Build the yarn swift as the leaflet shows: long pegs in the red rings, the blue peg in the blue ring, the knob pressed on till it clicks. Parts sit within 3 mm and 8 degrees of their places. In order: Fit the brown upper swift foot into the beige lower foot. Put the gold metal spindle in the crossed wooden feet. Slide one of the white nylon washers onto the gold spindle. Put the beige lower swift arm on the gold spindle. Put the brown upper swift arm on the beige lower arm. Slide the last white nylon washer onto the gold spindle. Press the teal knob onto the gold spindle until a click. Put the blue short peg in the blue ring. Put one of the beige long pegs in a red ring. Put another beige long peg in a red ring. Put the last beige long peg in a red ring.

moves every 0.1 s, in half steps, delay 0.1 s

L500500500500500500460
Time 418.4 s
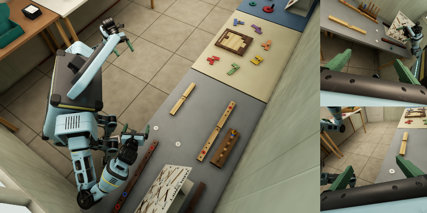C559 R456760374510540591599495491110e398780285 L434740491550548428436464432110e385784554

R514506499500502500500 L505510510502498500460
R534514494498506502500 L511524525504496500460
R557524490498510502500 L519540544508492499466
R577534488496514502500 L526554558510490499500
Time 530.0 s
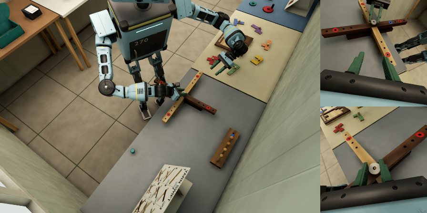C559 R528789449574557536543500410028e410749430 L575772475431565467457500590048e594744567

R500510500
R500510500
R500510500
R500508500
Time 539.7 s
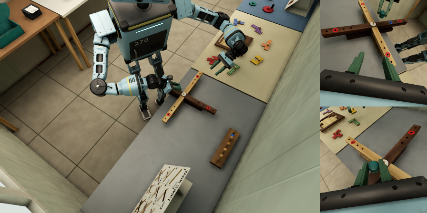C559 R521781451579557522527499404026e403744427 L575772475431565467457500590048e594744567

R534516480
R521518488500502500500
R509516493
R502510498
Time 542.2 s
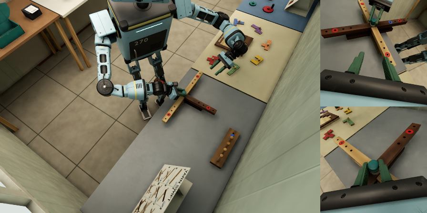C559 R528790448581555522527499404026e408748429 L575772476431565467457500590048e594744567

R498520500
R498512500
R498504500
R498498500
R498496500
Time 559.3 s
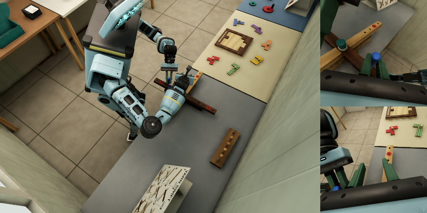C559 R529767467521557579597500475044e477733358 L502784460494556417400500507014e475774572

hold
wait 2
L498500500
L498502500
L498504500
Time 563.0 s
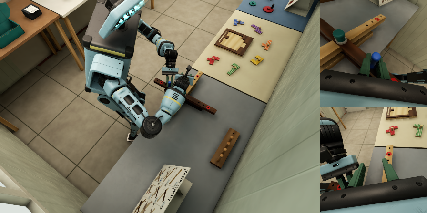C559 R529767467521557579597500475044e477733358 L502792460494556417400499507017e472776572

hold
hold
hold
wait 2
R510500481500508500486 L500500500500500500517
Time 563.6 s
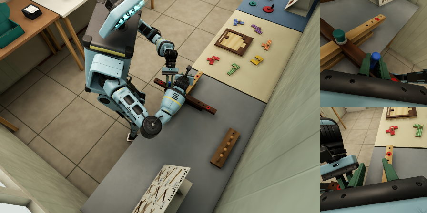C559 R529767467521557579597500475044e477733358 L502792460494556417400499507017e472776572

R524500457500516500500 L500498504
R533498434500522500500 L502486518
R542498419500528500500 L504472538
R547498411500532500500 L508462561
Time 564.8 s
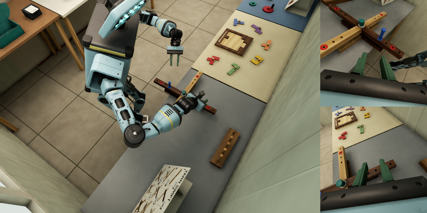C559 R555767414564558551562500422030e456726342 L513779503494556417400500507034e464755605

R530502398500536498500 L518492558
R523506397500536500500 L509498531
R520502399500536500500
R515504398500536500500 L500500500
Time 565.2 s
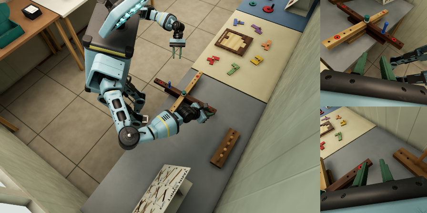C559 R560767395574557535542500409030e452725341 L516777513494556417400500507034e462751608

R511504398500536500500
R508506399500536500500
R504506401500536500500e483494494
R500506400500536500500e483492494
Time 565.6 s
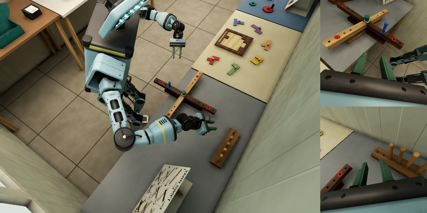C559 R563768373581557514517500401030e447725339 L516777513494556417400500507034e462751608

R496506402500536500500e485496495
R492508404500536500500e490502497
R493506410500532500500e492500497 L500502500
R495506428498526500500
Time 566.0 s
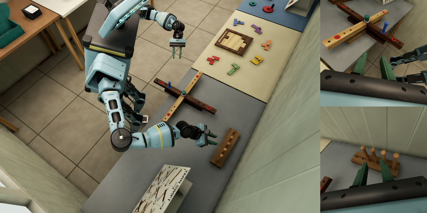C559 R562770352581557492490501401030e444724338 L516777513494556417400500507034e462751608

R496504446498520500500
R499502470500512500500
hold
hold
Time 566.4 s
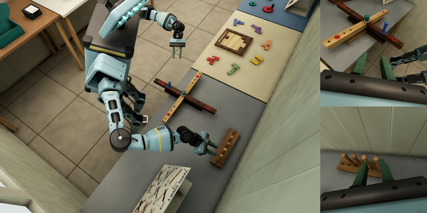C559 R561770340579557480475500403030e443724338 L516777513494556417400500507034e462752608

hold
hold
R506518497
R515536492
R523550490
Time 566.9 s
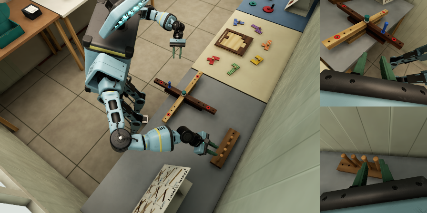C559 R562772339579557479475500403030e444725338 L516777513494556417400500507034e462752608

R527554487
R529552489
R531544489
R529530491
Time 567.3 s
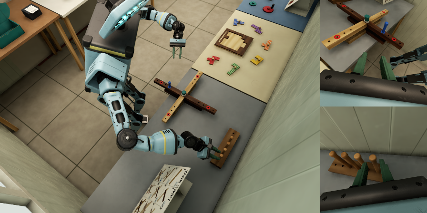C559 R568784337579558480475500403030e452733342 L516777513494556417400500507034e462752608

R521518494
R512508497
R502504500
hold
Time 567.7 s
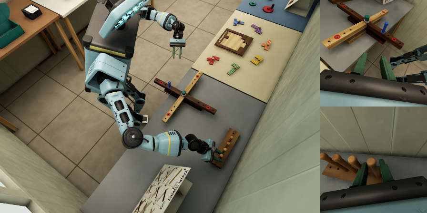C559 R572788336579557480475500403030e455734344 L516777513494556417400500507034e462752608

hold
R500500500500500500470
R500500500
hold
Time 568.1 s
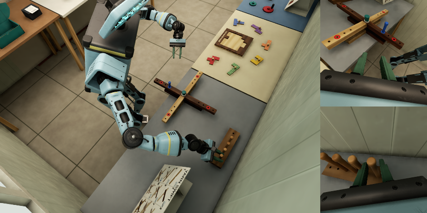C559 R572788336579557480475500403015e455734344 L516777513494556417400500507034e462752608

hold
hold
hold
R500476500
R496456498e491472487
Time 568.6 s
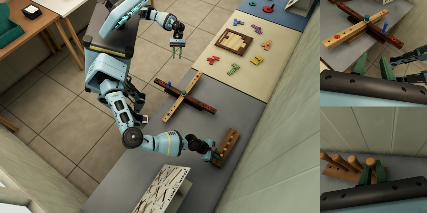C559 R572787336579558480475500403013e455734344 L516777513494556417400500507034e462752608

R469460495500504500500e470470479
R444478502500510500500e451478477
R455476531500514500500
R483466566500512500500
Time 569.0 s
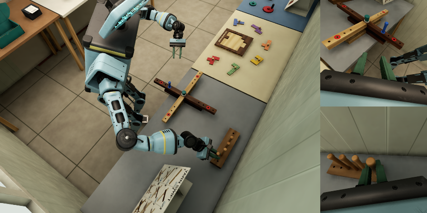C559 R564780336578557475470500405013e448729340 L516777513494556417400500507034e462752608

R507462590
R518462599500496498500
R515470607500486498500
R508478612500478500500e523504510
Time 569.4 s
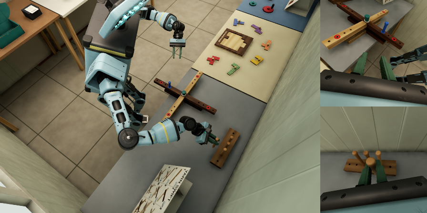C559 R566772356578557475469500405013e450730341 L516777513494556417400500507034e462752608

R502486612500474500500e521502510
R500490615500470500500e521506510
R496494615500468500500e521510512
R494496617500466500500e522510514
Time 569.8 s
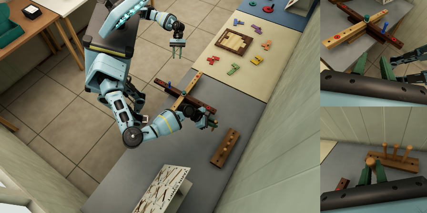C559 R566769380582557491489500401013e455732344 L516778513494556417400500507034e462751608

R492492617500466500500e524510516
R490498618500466500500e528512519
R490500616500466500500e530512521
R490494616502466500500e535510523
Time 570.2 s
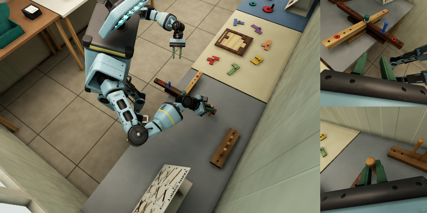C559 R564768409581556514517499401013e462735349 L516777513494556417400500507034e462751608

R490498614502466500500e537510526
R489500606500468500500e537508528
R491494587500474500500
R493500567500480500500
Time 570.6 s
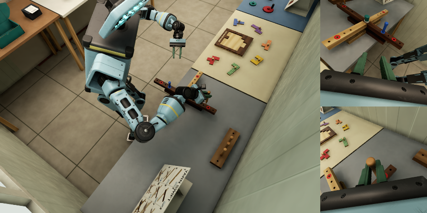C559 R562767429577556531537500407013e468736353 L516777513494556417400500507034e462751608

R496500537
R499500510500496500500
hold
R500500498
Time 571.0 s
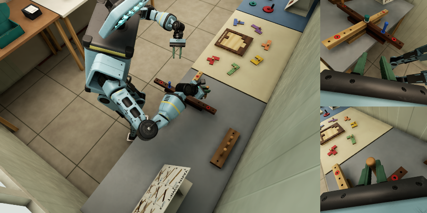C559 R561767436574556536544500410013e472737356 L516777513494556417400500507034e462752608

R500500498500500500509
R505500485
R509502471
R514502456502500500509
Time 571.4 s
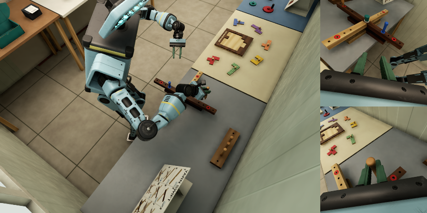C559 R562767434574556536544500410013e471737355 L516777513494556417400500507034e462752608

R517502452502500500509
R517502454
R512506461500500500509e491484487
R507514473
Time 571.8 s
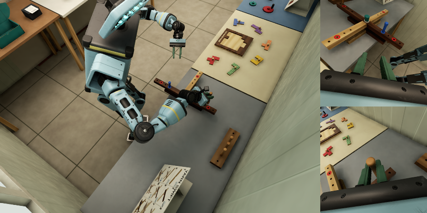C559 R565768424574556537544501410014e468734352 L516777513494556417400500507034e462752608

R503516488
R502512498
hold
R500500500
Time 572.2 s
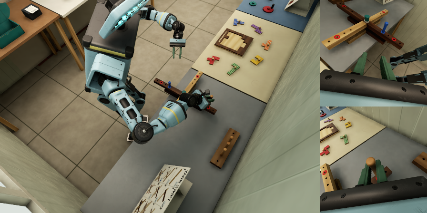C559 R566770422574556537544501410014e467734351 L516777513494556417400500507034e462752608

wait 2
R500502500
R500504500
R500504502
R498506502
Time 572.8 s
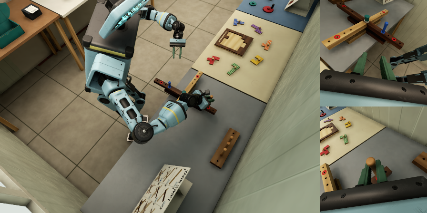C559 R566771422574556537544501410014e467734351 L516777513494556417400500507034e462752608

R500506500
R500506500
hold
hold
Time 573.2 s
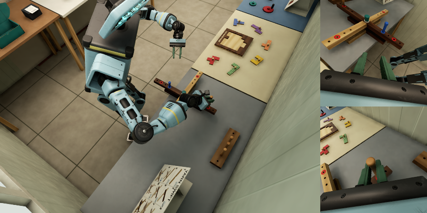C559 R566772422574556537544501410014e467735351 L516777513494556417400500507034e462752608

hold
R500500500
R500504500
R500506500
R500508500
hold
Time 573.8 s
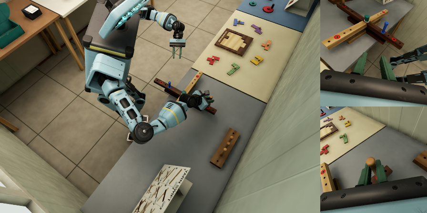C559 R566773422574556537544501410014e467735351 L516777513494556417400500507034e462752608

hold
hold
hold
R500502500
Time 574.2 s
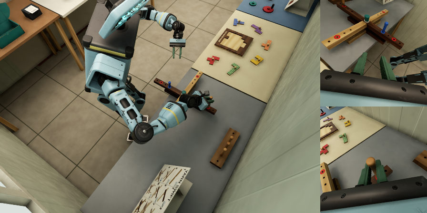C559 R566773422574556537544501410014e467735351 L516777513494556417400500507034e462752608

hold
R500502500
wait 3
R500502500
R500506500
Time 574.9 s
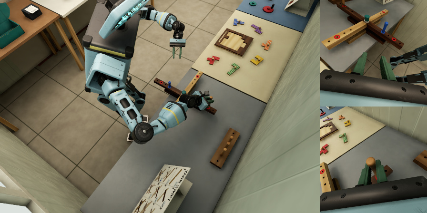C559 R566774422574556537544501410014e467736351 L516777513494556417400500507034e462752608

R500510500
R500510500
R500510500
R500510500
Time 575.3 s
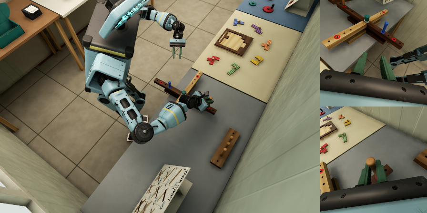C559 R566775422574556537544501410014e467736351 L516777513494556417400500507034e462752608

R500510500
R500508500
R500506500
hold
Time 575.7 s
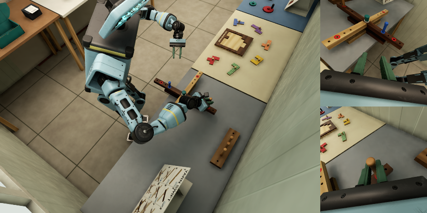C559 R566778422574556537544501410014e466738352 L516777513494556417400500507034e462752608

hold
hold
R500500500500500502510
R500500500500500502503
